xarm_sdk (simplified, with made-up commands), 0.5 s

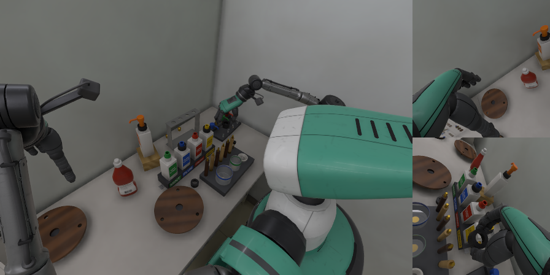R 461 -250 241, 0 0 -100, 58 81 0, 33, tips 15 22 124, 23 70 126, 6 69 125, -10 42 56, -22 41 51. L 481 352 472, 0 -1 -100, -100 0 0, 96, tips 15 12 123, 21 -106 124, 4 -106 125, -13 -107 122, -28 -104 102. Base. Camera 97 348 800, 45 -57 -69, -74 -67 7
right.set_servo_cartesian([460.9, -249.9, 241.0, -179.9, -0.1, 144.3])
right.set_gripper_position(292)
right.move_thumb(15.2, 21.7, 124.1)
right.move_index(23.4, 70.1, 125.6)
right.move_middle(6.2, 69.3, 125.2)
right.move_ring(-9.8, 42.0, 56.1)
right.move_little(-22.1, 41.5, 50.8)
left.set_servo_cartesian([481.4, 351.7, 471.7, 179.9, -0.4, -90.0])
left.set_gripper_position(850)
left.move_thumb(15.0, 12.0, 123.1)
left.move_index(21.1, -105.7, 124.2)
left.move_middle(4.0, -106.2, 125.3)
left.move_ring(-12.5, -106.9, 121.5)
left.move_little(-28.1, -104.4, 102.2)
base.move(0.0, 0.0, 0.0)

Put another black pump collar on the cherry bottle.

right.set_servo_cartesian([511.8, -176.0, 245.6, -180.2, 0.1, 165.2])
right.set_gripper_position(163)
right.move_thumb(16.2, 32.9, 121.5)
right.move_index(22.7, 64.0, 124.4)
right.move_middle(6.1, 63.2, 123.4)
right.move_ring(-9.9, 42.2, 56.0)
right.move_little(-21.8, 41.5, 50.7)
left.set_servo_cartesian([481.5, 351.9, 471.6, 179.9, -0.5, -90.0])
base.move(-0.1, 0.0, 0.0)
